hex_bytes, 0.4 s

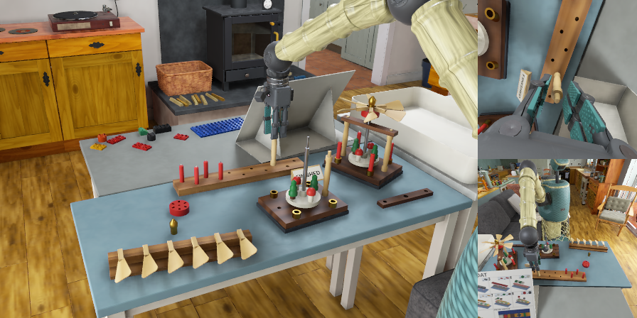R 119 563 1319, 0 100 0, -41 0 91, 33. Base. Camera 705, 1 45 89, 100 -1 0

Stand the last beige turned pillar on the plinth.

800800806800800800FFF800800800
